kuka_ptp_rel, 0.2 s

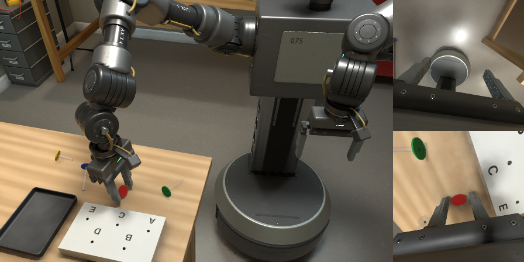R joints -45 138 14 87 -42 38 -122, 541 -498 22, 4 12 -99, 95 -31 0, 43. L joints 138 -6 -124 100 -42 41 -161, 457 -16 107, 0 0 -100, 0 -100 0, 110. Torso joints 533. Camera 1034 -267 654, -75 -7 -65, -9 100 0

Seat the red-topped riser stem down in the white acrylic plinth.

R: PTP_REL {A1 -0.13, A2 0.08, A3 0.05, A4 -0.12, A5 0.06, A6 0.03, A7 0.05}
L: PTP_REL {A1 0.01, A2 0.04, A3 0.00, A4 0.05, A5 0.01, A6 -0.02, A7 0.00}
